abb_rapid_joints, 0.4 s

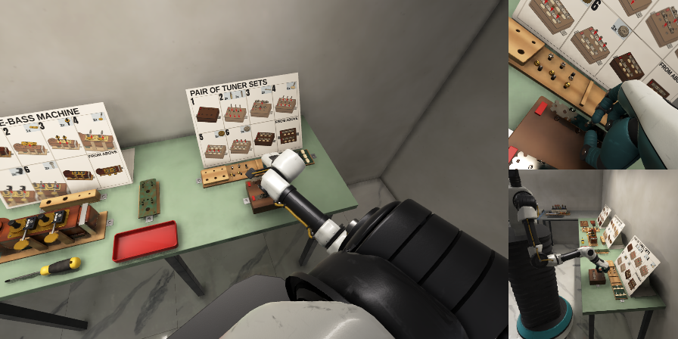R joints -6 25 99 5 -57 32, 424 -407 56, 4 -2 -100, 92 -39 4, 5, tips 18 32 107, 18 59 108, 7 45 65, -10 41 58, -22 40 53. Torso joints 451. Base. Head -38 52. Camera 49 -51 747, 49 -38 -78, -62 -79 0
MoveAbsJ [-6.1,25.5,99.0,5.1,-57.4,32.4], vmax, fine, tool0;
g_MoveTo 4.6;
Set_thumb [18.2,32.4,106.7];
Set_index [18.1,59.3,108.4];
Set_middle [6.5,44.7,65.0];
Set_ring [-10.0,41.5,58.0];
Set_little [-21.6,40.5,52.7];
Set_torso [450.7];
Set_base [0.0,0.0,0.0];
Set_head [-38.2,51.5];

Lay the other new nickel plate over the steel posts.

MoveAbsJ [-6.8,24.8,99.0,4.6,-56.9,32.4], vmax, fine, tool0;
g_MoveTo 0.0;
Set_thumb [18.1,35.3,105.1];
Set_index [19.3,55.3,106.8];
Set_middle [6.5,44.2,65.3];
Set_ring [-10.1,41.5,58.1];
Set_little [-21.2,40.5,52.5];
Set_base [0.0,-0.1,0.0];
